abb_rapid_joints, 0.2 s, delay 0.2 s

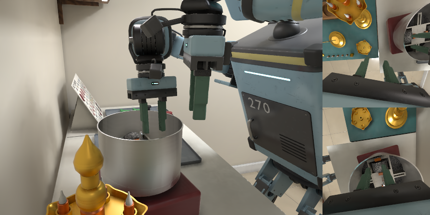R joints 130 12 -96 81 110 -81 -22, 514 21 1056, -1 16 -99, 100 1 -1, 32. L joints 144 35 -100 94 -65 96 -144, 493 179 1147, 0 0 -100, -37 -93 0, 40. Torso joints 432. Base. Camera 699 511 1261, -37 -89 -28, -93 38 2
T_ROB_R: MoveAbsJ [129.9,11.5,-96.2,80.9,109.9,-81.0,-22.2], vmax, fine, tool0;
T_ROB_R: g_MoveTo 31.7;
T_ROB_L: MoveAbsJ [144.4,35.4,-100.0,93.8,-64.9,96.2,-144.3], vmax, fine, tool0;
T_ROB_L: g_MoveTo 40.4;
Set_torso [431.9];
Set_base [0.0,0.0,0.0];

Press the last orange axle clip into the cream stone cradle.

T_ROB_R: MoveAbsJ [136.0,27.8,-96.4,100.1,112.9,-83.6,-7.9], vmax, fine, tool0;
T_ROB_R: g_MoveTo 41.5;
T_ROB_L: MoveAbsJ [144.4,35.5,-99.9,93.9,-64.9,96.3,-144.3], vmax, fine, tool0;
Set_base [0.1,-0.1,0.0];
